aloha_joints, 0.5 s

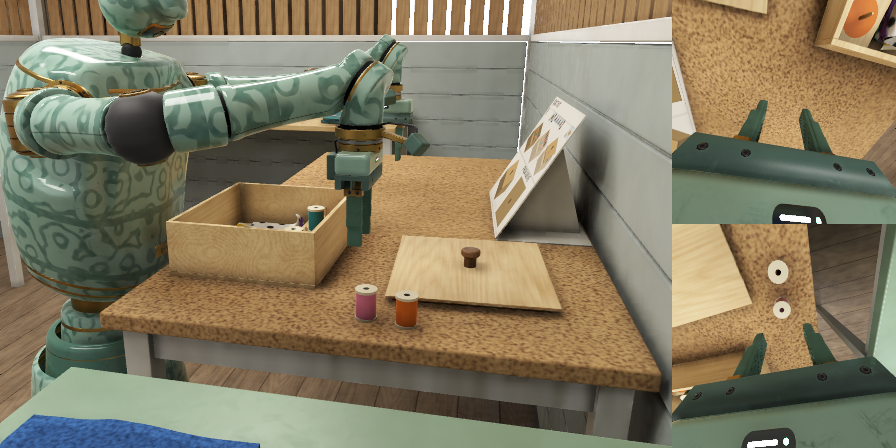R joints 108 34 -83 71 132 -124 80, 631 -248 937, 0 -1 -100, 1 -100 1, 52. L joints 106 41 -74 86 140 -135 6, 583 249 961, 0 0 -100, -100 0 0, 46. Torso joints 201. Base. Camera 806 -1074 1202, -24 93 -29, 97 25 0
[1.842, 0.713, -1.293, 1.505, 2.441, -2.363, 0.104, 0.41, 1.892, 0.601, -1.449, 1.248, 2.310, -2.160, 1.393, 0.47, 0.201, 0.000, 0.000, 0.000]

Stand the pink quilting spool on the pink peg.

[1.843, 0.714, -1.293, 1.507, 2.442, -2.363, 0.105, 0.41, 1.892, 0.602, -1.449, 1.250, 2.311, -2.160, 1.394, 0.47, 0.201, 0.010, 0.000, -0.002]
